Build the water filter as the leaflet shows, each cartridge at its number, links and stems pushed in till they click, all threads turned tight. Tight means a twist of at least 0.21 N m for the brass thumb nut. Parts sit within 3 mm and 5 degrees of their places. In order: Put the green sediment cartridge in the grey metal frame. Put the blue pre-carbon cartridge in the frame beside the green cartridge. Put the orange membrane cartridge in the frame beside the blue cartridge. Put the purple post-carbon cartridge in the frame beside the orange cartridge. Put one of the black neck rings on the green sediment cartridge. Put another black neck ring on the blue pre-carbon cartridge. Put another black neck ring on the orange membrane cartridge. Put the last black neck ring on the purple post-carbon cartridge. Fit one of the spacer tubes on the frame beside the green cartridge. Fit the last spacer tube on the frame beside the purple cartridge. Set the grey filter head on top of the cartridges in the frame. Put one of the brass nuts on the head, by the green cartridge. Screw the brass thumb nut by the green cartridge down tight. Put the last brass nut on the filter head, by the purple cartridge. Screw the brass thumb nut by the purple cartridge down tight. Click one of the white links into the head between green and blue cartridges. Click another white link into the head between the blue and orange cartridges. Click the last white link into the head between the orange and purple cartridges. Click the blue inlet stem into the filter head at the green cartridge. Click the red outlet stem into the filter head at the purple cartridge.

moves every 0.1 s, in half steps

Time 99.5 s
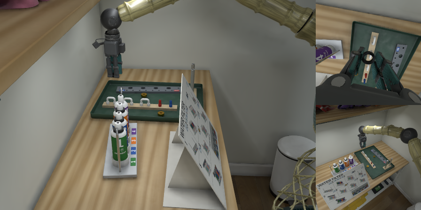C528 R456638582500600501519499598032e568549610

R523462395500496500500e505466464
R522462399500496500500e504468460
R522460397e503468456
R523462395498498498500
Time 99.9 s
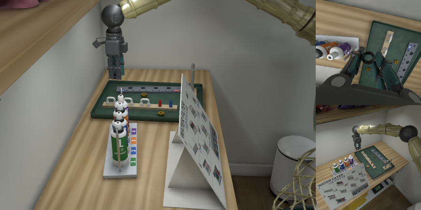C528 R460630560500600501517499599032e569541601

R523462395
R522466397500496500500
R519480406e500484453
R517498417e496496462
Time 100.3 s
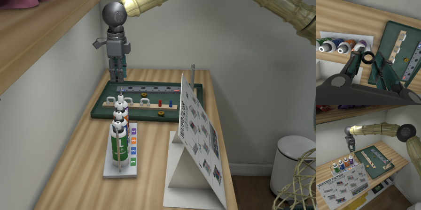C528 R465625539500600501515499599032e570536590

R513524442
R507540464
R503540483
R501530494
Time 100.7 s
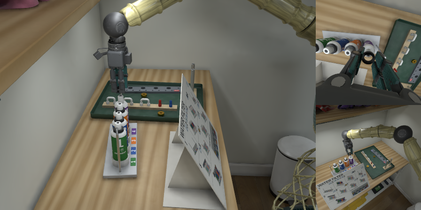C528 R466632532500600501515499599032e568538585

R502516500
R502508502
hold
hold
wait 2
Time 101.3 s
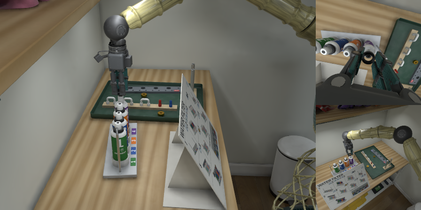C528 R466634532500600500515500599032e567539585

hold
hold
R498500500
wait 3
R502498500
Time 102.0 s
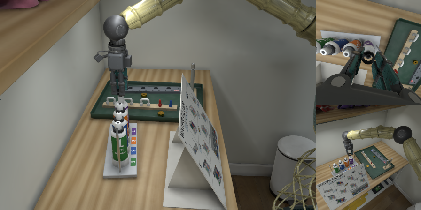C528 R466634532500600500515500599032e567539585

hold
hold
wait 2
R502508500
R502516500500500498500
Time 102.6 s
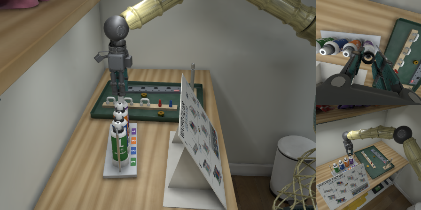C528 R467635532500600500515500599032e567539585

R502524500
R500526500
R502530500
R502534500
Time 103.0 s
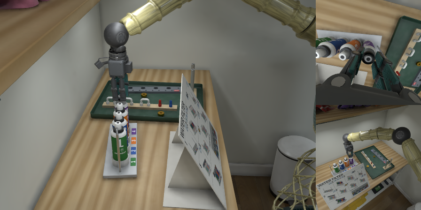C528 R467640532501600500515500599032e566541585

R502530500
R500522500e495512507
hold
hold
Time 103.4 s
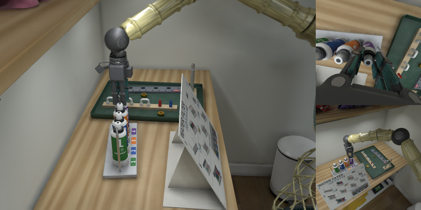C528 R467645532501600500515500599032e565544586

hold
R502504498500500500514
hold
R500502500
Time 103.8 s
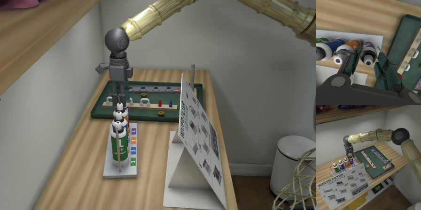C528 R467645532501600500515500599046e565544586

hold
R500496500
R502486498
R502472500
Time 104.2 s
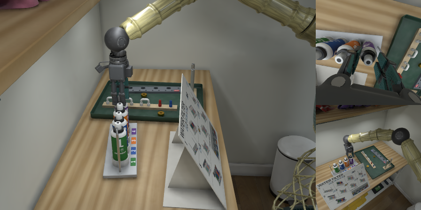C528 R467643532501600500515500599046e565543586

R505452503
R508438509500500500496
R518438519
R529444531e530460537
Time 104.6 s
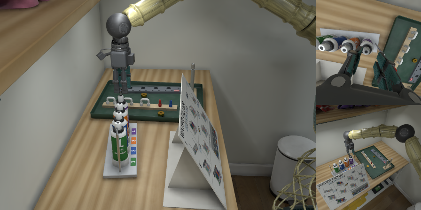C528 R469631535501600500515500599042e569536588

R540454543e535460552
R548464555
R557476566
R566486570
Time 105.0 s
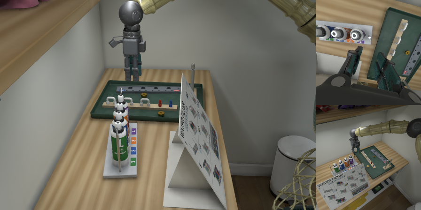C528 R480625547500600500515500599042e578527600

R571496575e553466577
R572504579e553472581
R572508581e555476578
R572508579e558480574
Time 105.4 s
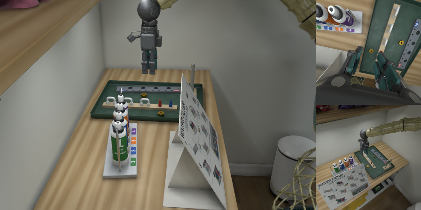C528 R496626564500600500515500599042e590520617

R571508577e558484572
R572508579e560486571
R572508579e563488569
R572510579e565494568
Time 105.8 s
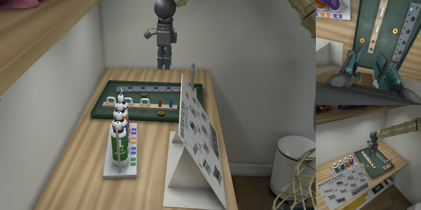C528 R511628581500600499515501599042e603517633

R572510579e568496570
R572508579502500500500e569498567
R572508579e573502567
R572508579e575506564
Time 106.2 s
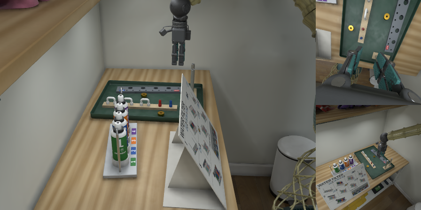C528 R527630598500600500515500599042e619517648

R569512578e574510560
R564516573e567514558
R550530555e543518542
R529540533
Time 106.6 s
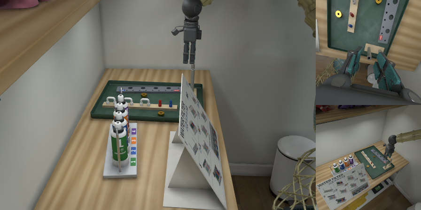C528 R539635612500600499515501599042e633520661

R511538514
R503524504
R502512500
R502506500
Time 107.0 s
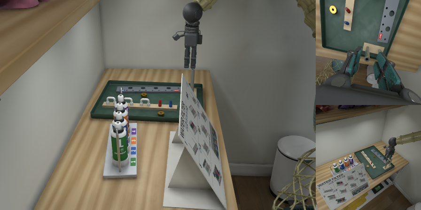C528 R540640613500600500515500599042e632521661

hold
hold
hold
R500510498
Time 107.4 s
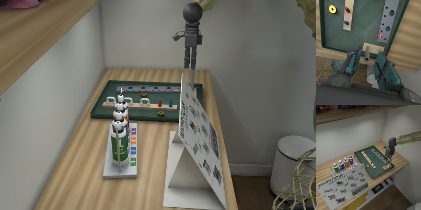C528 R540640613500600500515500599042e632521661

R498522498
R498540500e480518504
R500554500
R502558500
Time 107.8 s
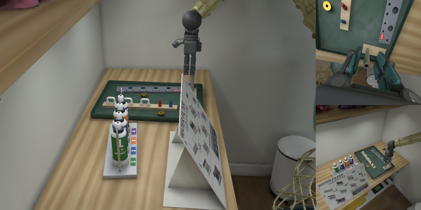C528 R540648613501600500515500599042e628524661

R500550498
R500536498
R500522498e489512504
R502510500e497510507
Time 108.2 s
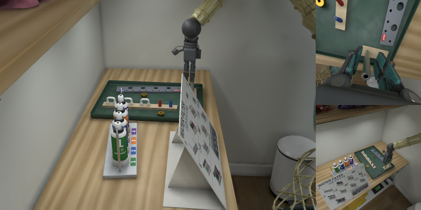C528 R540657613501600500515500599042e623527661

Re500504502
hold
R500498498500500500460
R500498498500500500460
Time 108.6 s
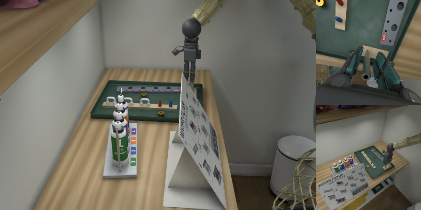C528 R540657613501600500515500599030e623527661

R500500500500500500461
hold
hold
hold
R502488498
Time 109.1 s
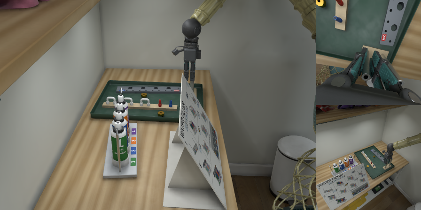C528 R540657613501600500515500599017e623527661

R502474498
R500458498
R500450498
R496442493e523486501
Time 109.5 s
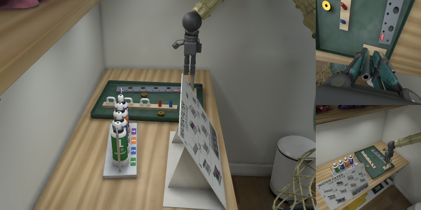C528 R540648613500600500515500599017e627524661

R492438481e516484497
R484440462500498498500
R474444444500494498500
R464456426500490500500
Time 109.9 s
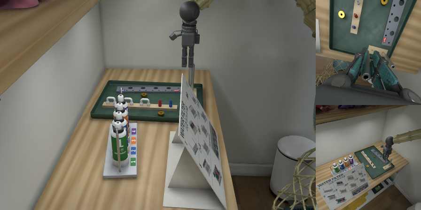C528 R535635604501600500512500599017e627519657

R457466413500486500500e449484449
R456474407500482500500e442492449
R453480403498478500500e440496445
R453482403498476500500e441498443
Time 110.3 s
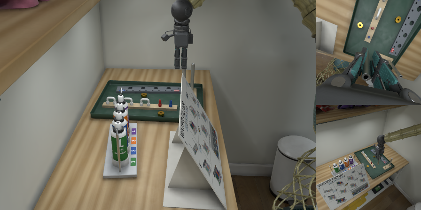C528 R526630584502600500498500600017e615516645

R453480401498476502500e441500443
R453480403498476502500e445500442
R453480403498476500500e445502440
R453480403500476500500e447508440
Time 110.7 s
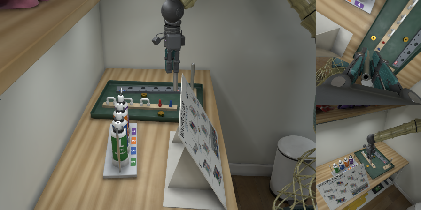C528 R515626563502600500480500598017e602516631

R453480403500476502500
R456482405498476502500
R456480405498476500500e452512436
R453480403498476500500e450518435
